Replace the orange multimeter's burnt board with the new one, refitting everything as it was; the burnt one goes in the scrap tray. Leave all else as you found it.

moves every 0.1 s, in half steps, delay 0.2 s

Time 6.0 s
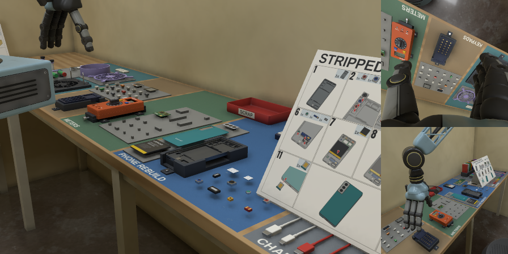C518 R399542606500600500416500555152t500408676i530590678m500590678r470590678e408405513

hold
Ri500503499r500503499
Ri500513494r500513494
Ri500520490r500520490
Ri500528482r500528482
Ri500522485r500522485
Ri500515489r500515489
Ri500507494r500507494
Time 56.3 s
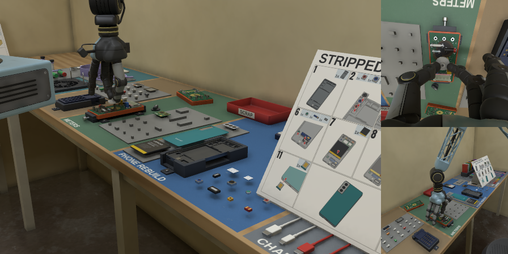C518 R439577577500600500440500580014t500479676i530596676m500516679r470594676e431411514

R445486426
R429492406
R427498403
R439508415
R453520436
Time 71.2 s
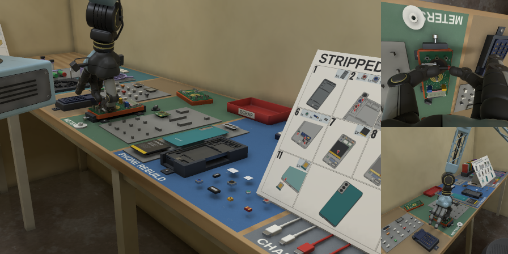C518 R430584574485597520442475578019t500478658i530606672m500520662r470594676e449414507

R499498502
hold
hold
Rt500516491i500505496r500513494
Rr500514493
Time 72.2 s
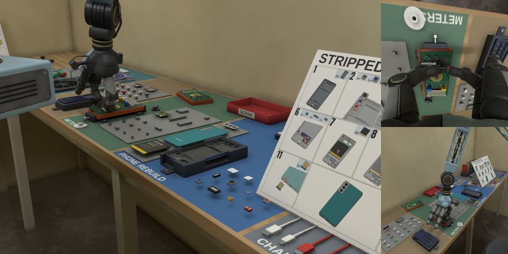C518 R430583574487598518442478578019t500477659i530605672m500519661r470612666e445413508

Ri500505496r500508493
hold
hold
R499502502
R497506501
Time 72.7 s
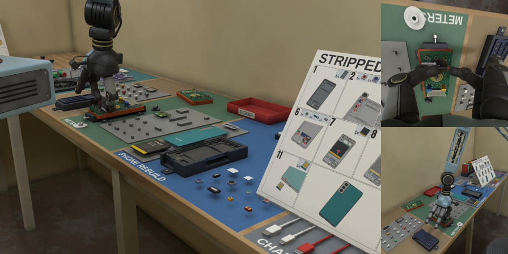C518 R430583574487598518442478578019t500477659i530607671m500519661r470626656e445413508

R497510501502500501500
R497510501
R499510502503500503500
R499510502505500504500
R499512502507500505500
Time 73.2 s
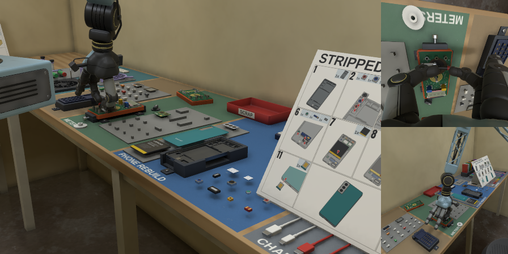C518 R429584574487597518442477578019t500477659i530607671m500520661r470626655e445414509

R497512501507500505500i500506496
R497514501508500506500
R497514501508500506500
Ri500505496
Rt500509496i500505496
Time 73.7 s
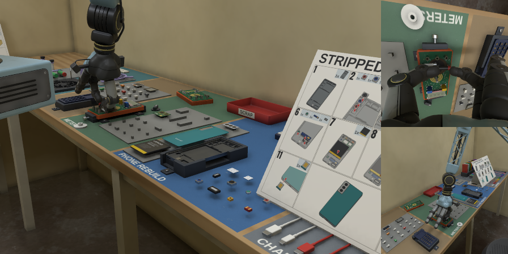C518 R430585574483596523443472577020t500478657i530610669m500521661r470626655e451415507

Ri500505496
hold
hold
R498512499507502505500i500505496
R499512497510502507500t500506498i500505496
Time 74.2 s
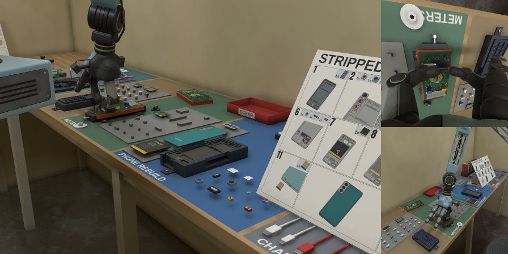C518 R430585574483596523443471577020t500477657i530612667m500520661r470626655e453416506

R500512496511500509500i500505496
R500514496511500509500i500505496
R502514496511502509500i500505496
R500514496510502507500i500505496
R500516496508502506500t500505498i500505496
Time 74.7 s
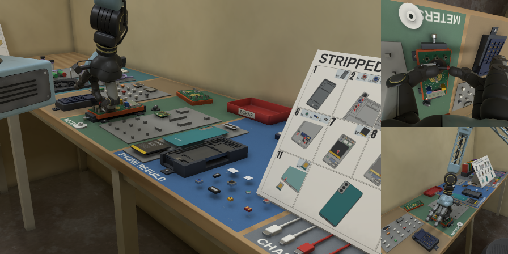C518 R430584574479594528444465575020t500476657i530614666m500519660r470626655e459417503

Ri500505496
Ri500505496
hold
hold
hold
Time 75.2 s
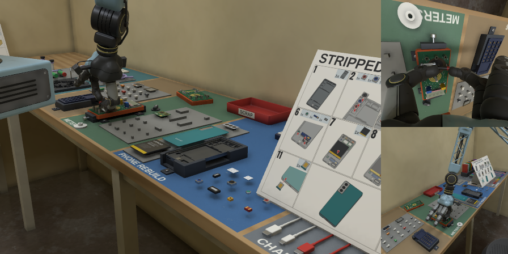C518 R430584574478593530444463574020t500475658i530618663m500519660r470626655e462418501

hold
hold
hold
hold
hold
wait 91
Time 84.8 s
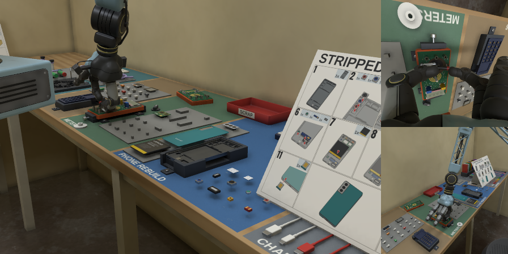C518 R430584574478593530444463574020t500475658i530620661m500518660r470626655e462418501

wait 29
R500514496
R499508497503502503500
R499506497
R499502497500502500500
R500500496498502499500
R500498496494500498500i500505496m500481489
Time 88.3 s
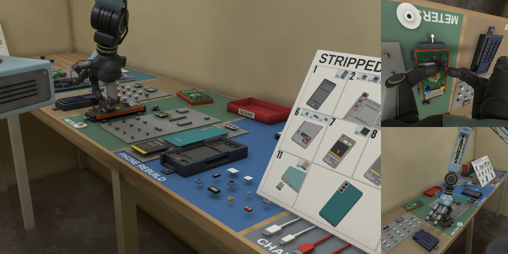C518 R429583574478593530444463574019t500473660i530620661m500515657r470626655e462418501

R500498496490500493500m500484492
R501496498487502490500m500488497
R499494502489502491500t500508495i500505496m500499505
R500494500490500493500t500506496m500504508
R503498499495500496500t500504497i500504496m500506509
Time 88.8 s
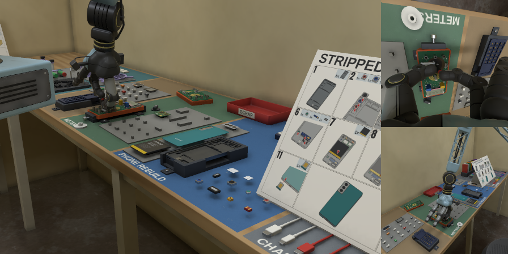C518 R429582574483596523443472577005t500470662i530622659m500499644r470626655e453414504

hold
Ri500501499
hold
hold
hold
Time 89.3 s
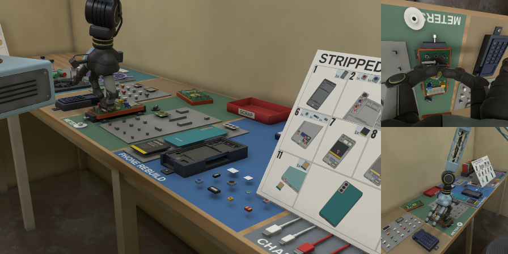C518 R430582574486597520442476578007t500474659i530627655m500505653r470626655e447412506

hold
Rt500504499i500498502m500514507r500498502
Rt500501499m500518507
Rt500499499m500517506
hold
hold
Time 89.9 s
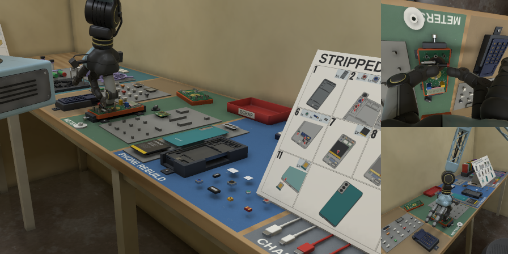C518 R429582574486597520442476578018t500476659i530625657m500517659r470625657e447412506

hold
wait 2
R499500502
R498502504
R498504504498500499500
R498506504
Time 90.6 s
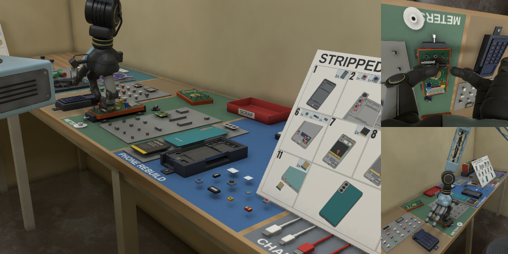C518 R429582574486597520442476578026t500474658i530625657m500524660r470625657e447412506

R499506502
R499506502
R499506502
R497506501
R498508499
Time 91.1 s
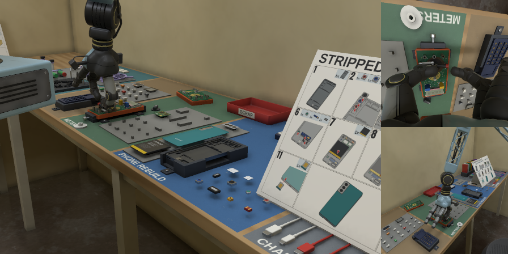C518 R429583575486597519442476578026t500474658i530625657m500524660r470625657e446413508

R501508498
R500508500
R500504500
hold
hold
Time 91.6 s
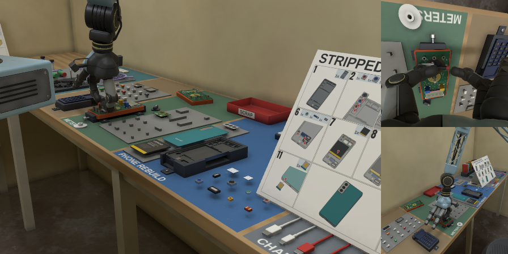C518 R429585575486597519442476578026t500474658i530625657m500524660r470625657e446415510

hold
hold
hold
R500502500
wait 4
Rt500499501
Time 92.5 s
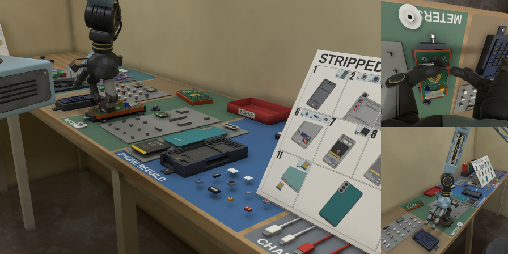C518 R429585575486597519442477578026t500474657i530625657m500524660r470625657e446415510

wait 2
R498502499495500496500
R500500500490500493500
R498500499492500494500
R501502498t500499501
R503504499
hold
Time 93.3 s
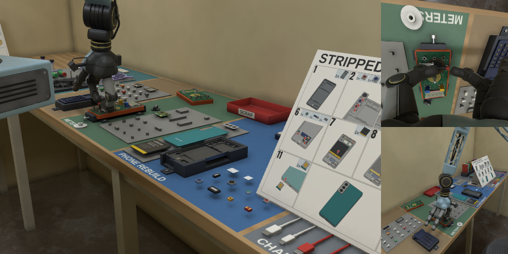C518 R429585575489598514441482579026t500474658i530625657m500524660r470625657e441414512

hold
hold
hold
hold
hold
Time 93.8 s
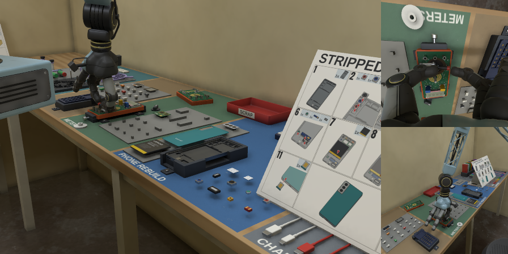C518 R429585575490598514441483579026t500474658i530625657m500524660r470625657e441414512

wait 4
Rt500503501m500496500
Rt500505500m500495500
Rm500494500
Rt500499500m500498500
Rt500501499i500498502m500495497r500498502
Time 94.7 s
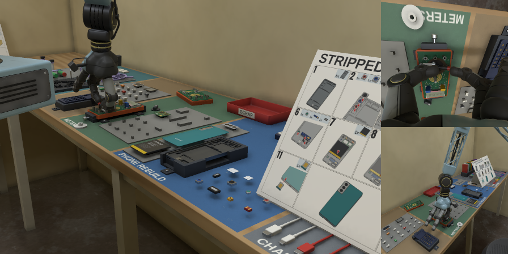C518 R429585575490598514441483579021t500477658i530625657m500521661r470625657e441414513

Rt500500499i500495504r500495504
R500498500t500502499i500494505m500495497
R501492498r500496503
R501486498i500495504m500496499r500495504
R501484498t500502500i500494504m500496499r500494505
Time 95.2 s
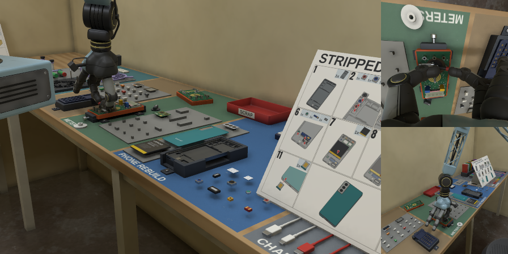C518 R429585575489598514441482579016t500478656i530620661m500517659r470620661e441414512

R500486500t500502500i500494504m500496499r500493505
Rt500503499i500494504m500496499
Rt500500501i500511491m500502502r500510491
Rt500503502m500500503
Rt500504502m500498503
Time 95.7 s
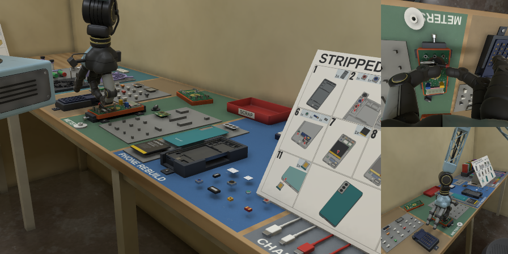C518 R429582574489598514441482579008t500481656i530612666m500512657r470612667e440412510

Rt500505501
Rt500505500m500495500r500502499
Rt500499500m500503500r500500501
R500498500500506500500t500496500m500507500r500500501
R500496500498514499500m500507500
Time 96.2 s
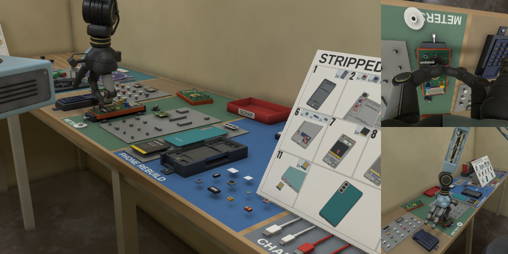C518 R429582575489598514441482579001t500485658i530624657m500510660r470625656e440412510

R498496499496518498500
R498498499497520497500
R500500500499522497500r500501499
R500498500498522499500
R500498500496522498500
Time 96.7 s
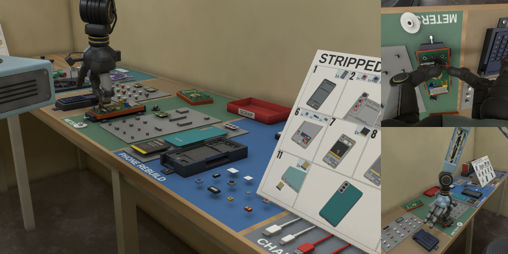C518 R429582574493599514453484587012t500481658i530624657m500517660r470624658e435411511

R500498500496522498500
R497498501496520498500
R500500500496520498500
R500500500496520498500
R500500500498522499500
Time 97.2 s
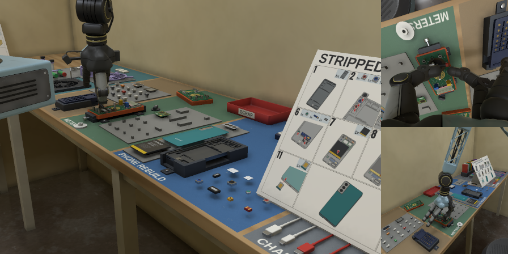C518 R429581574496599512471487595012t500481658i530624657m500517660r470623658e428410513

R500498500498522499500
R500498500496522498500
R498500499496522498500
R498500499496520498500
R501500498496522498500
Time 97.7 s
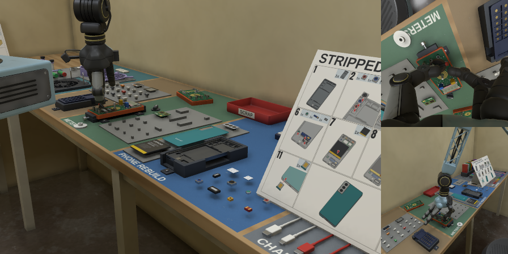C518 R429581575499599510490490599012t500481658i530624657m500517660r470623658e422410515

R499498502497522501500
R500500500497524501500
R502498501496532500500
R502498501493550501500
R499498502490566502500
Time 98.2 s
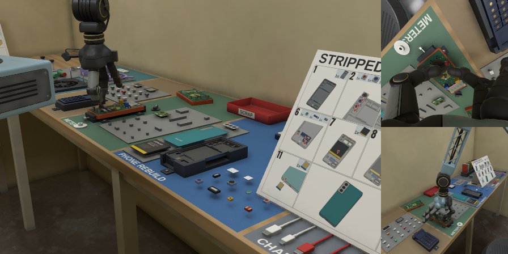C518 R429581574500600507511493599012t500481658i530624657m500517660r470623658e417410517

R502500501489576504500
R502500501489576504500
R504500502491568505500
R503502499493554506500
R502506501497532503500
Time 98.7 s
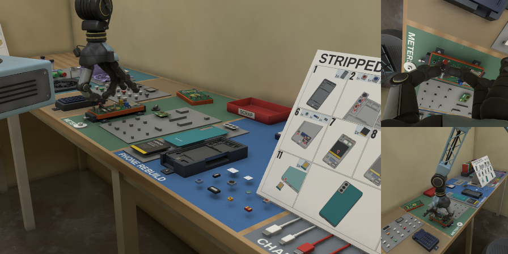C518 R429581575499600498566502575012t500481658i530624657m500517660r470623658e407412521

R503510499499514502500
R500508500
R501504498
hold
hold
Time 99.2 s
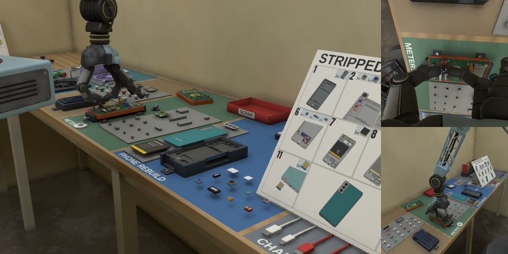C518 R430583575496600497581505559012t500481658i530624657m500517660r470623658e407414523

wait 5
R500504500
R499510502
R499512502
R500510500
R500506500
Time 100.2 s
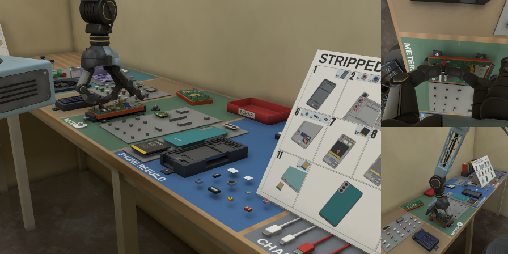C518 R429584575496600497580505559012t500481658i530624657m500517660r470623658e407415524

R500506500
R500506500
R500504500
R500502500
hold
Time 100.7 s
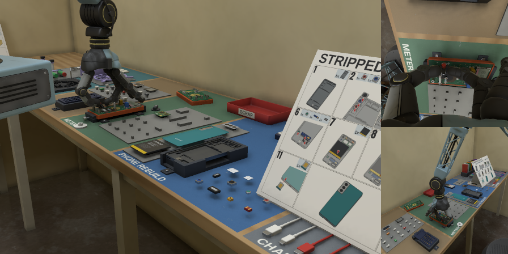C518 R429586575496600497580505559012t500481658i530624657m500517660r470623658e407416525

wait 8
R500502500t500503500m500496500
R500504500t500505500m500495500
Rm500495500
Rt500504501m500495500
R502494501t500503501m500495500
R502486501t500501499i500498502m500495497r500500499
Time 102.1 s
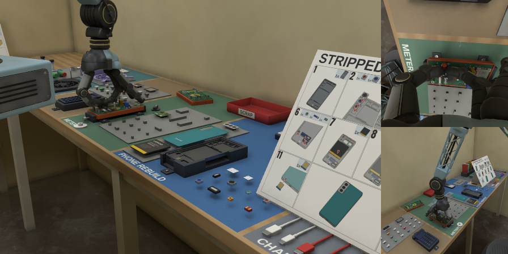C518 R429586575495600497580505559004t500485657i530624657m500512660r470623658e408417525

R501480498t500504496i500496504m500490493r500497503
R499478497t500507494i500493506m500486491r500493506
R500486500i500492506m500487492r500492506
Rt500510494i500492506m500486492r500491507
R500500500i500492506r500493505
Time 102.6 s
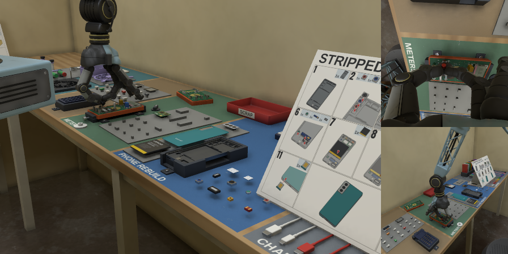C518 R429582575496600497580505559002t500485658i530620661m500511660r470618663e407414523

Ri500492505r500493505
Ri500507495r500503497
Ri500508494r500505497
hold
Ri500508493r500508494
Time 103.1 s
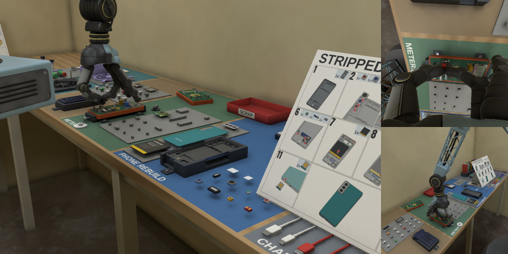C518 R429582575496600497580505559002t500485658i530615665m500511660r470610668e407414523

Rr500507494
Ri500505496r500506495
Rr500506495
hold
hold
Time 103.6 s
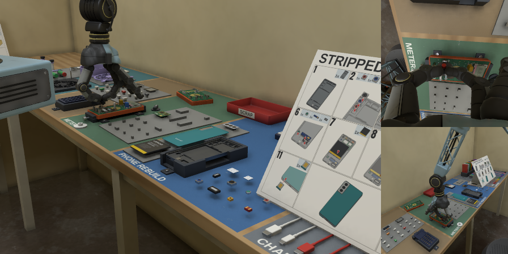C518 R429582575496600497580505559002t500485658i530625657m500511660r470620661e407414523

hold
R502486501
R509474504500498500500
R540468519498490499500
R571472537496478498500
R599484554495456496500
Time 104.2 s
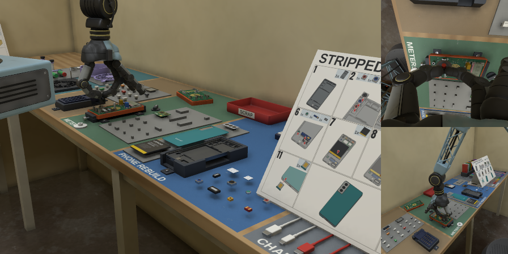C518 R431579575496600497580505560002t500485658i530625657m500511660r470624658e406413522

R612494559493438495500
R615500561494428493500e551546533
R615500561494426493500e550546530
R614498560495426491500e552544525
R615500561498426490500
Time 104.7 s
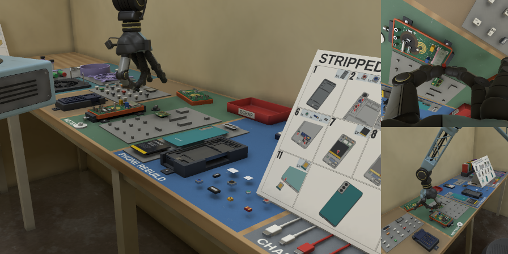C518 R457576590502600492543507590002t500485658i530625657m500511660r470624658e418420526

R614502560500426489500
R612500557500430489500
R605502554501442492500
R594510549502456494500
R569526536502474494500
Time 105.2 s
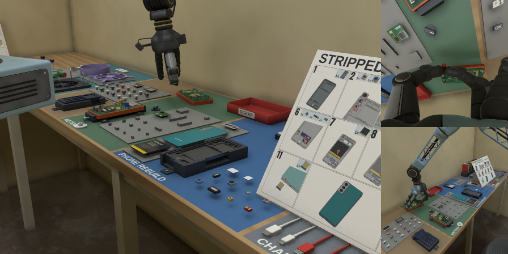C518 R487576605515599495480509598002t500485658i530625657m500511660r470624658e434431531

R542538525502488496500
R517538512
R506526502503500499500
R500512500
R498504499
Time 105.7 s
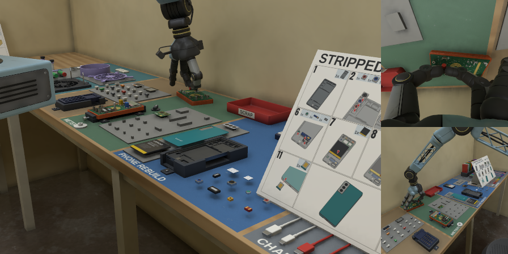C518 R500583612518598498464509593002t500485658i530625657m500511660r470624658e444443534

hold
hold
hold
hold
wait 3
R501502498
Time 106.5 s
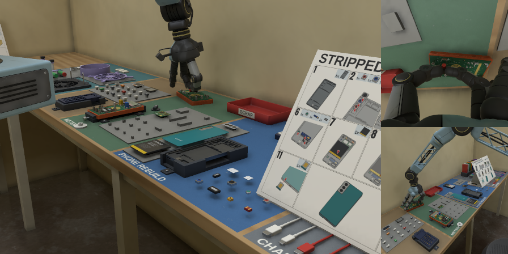C518 R500584612518598498464508593002t500485658i530625657m500511660r470624658e444443535

R502506496
R501508498
R500508500
R500508500
R500506500
R500506500
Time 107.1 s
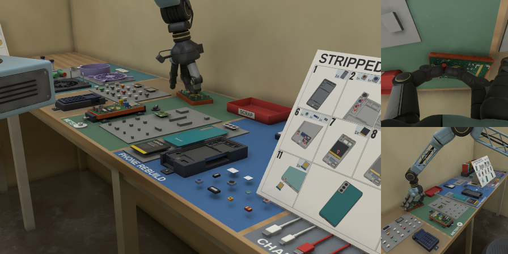C518 R500586612518598498464508593002t500485658i530625657m500511660r470624658e445444535

R500504500
R501504498501500498500
R503500499502500494500
R500500500504500491500
R499500502505500489500
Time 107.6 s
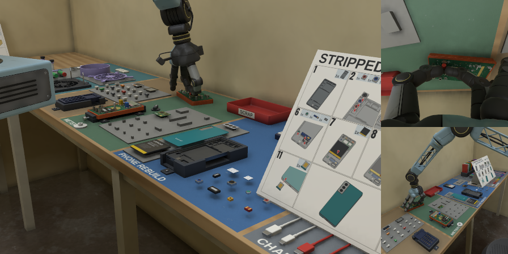C518 R501587612519598499464508593002t500485658i530625657m500511660r470624658e444445536

R498504499506500487500
R498504499504500486500
R498502499505500485500
R497502501506500487500
R498500499504500491500
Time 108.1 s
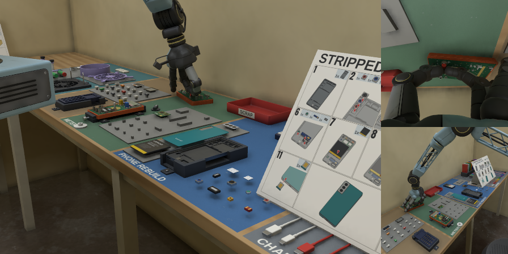C518 R501588612529596503465508593002t500485658i530625657m500511660r470624658e437443538

hold
hold
hold
hold
hold
hold
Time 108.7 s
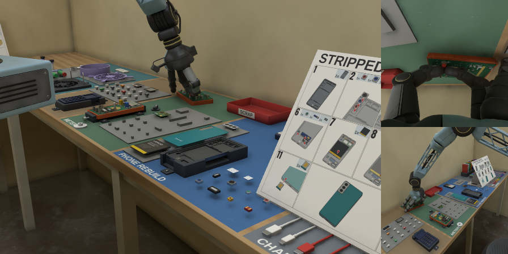C518 R501588612534594505466508594002t500485658i530625657m500511660r470624658e431442539

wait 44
Ri500501499m500486492r500503497
Rt500504497m500493496r500501499
Rt500499500i500499500m500499500r500499500
Ri500499501m500501500r500499501
Rt500499500
Rt500498500m500502500
Rt500497500m500504500
Rt500496500m500506500
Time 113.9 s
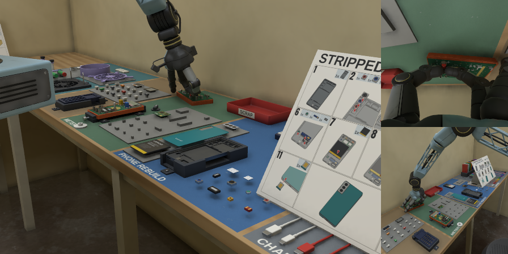C518 R501588612534594505466508594003t500485658i530625657m500511660r470625657e431442539

hold
Rm500503500
hold
hold
hold
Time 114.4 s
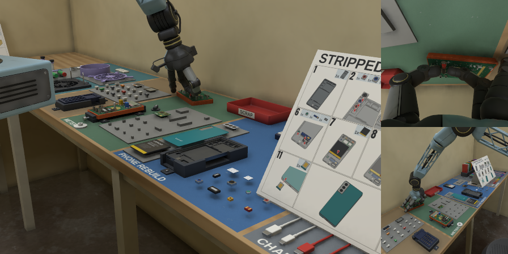C518 R501588612534594505466508594013t500481658i530624657m500517660r470625657e431442539

R500490500
R500476500
R501468498498484504500
R501472498498460510500
R503482497496442514500
R505490498494434515500
R503496499492430514500
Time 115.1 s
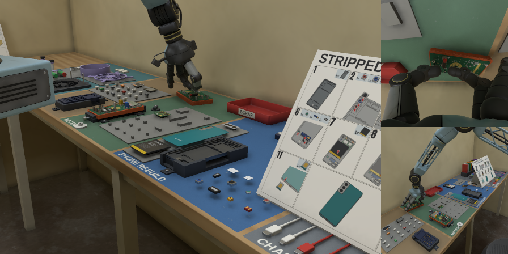C518 R500583612531595508454508588013t500481658i530624657m500517660r470625657e436437535

R504498500489428515500
R504498500489424515500
R504498500487420514500
R504498500484418511500
R502498501483418508500
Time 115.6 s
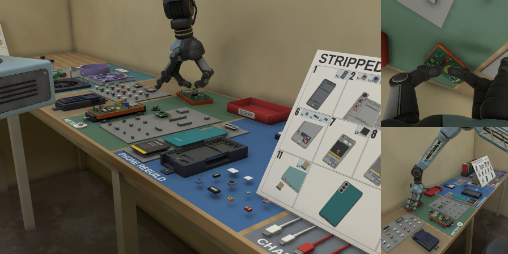C518 R501581612512598513410505543013t500480658i530624657m500517660r470625657e461437521

R501502503482422505500
R502506501486434503500
R500508500488452502500
R498514499494474499500
R500518500
